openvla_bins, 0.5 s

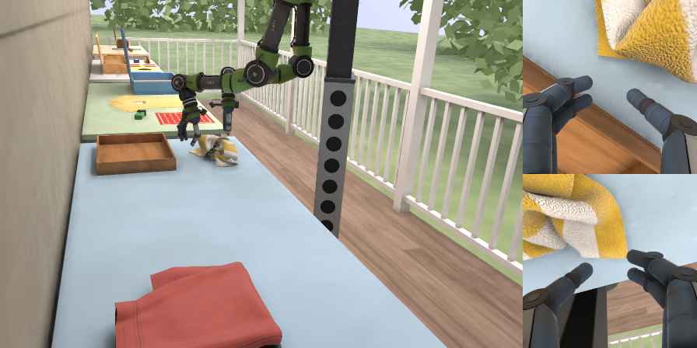R -152 -201 2067, -5 92 38, -13 -38 92, 38, tips 0 -28 145, 12 27 147, -12 27 147. L -307 -144 1921, -18 88 45, 72 43 -55, 38, tips 0 28 145, 12 -27 146, -12 -27 146. Base. Camera 598, 4 -94 -34

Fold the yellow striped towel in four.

127 154 137 122 128 127 78 128 128 128 128 128 128 128 128 128 133 150 144 109 134 109 77 128 128 128 128 128 128 128 128 128 128 128 128
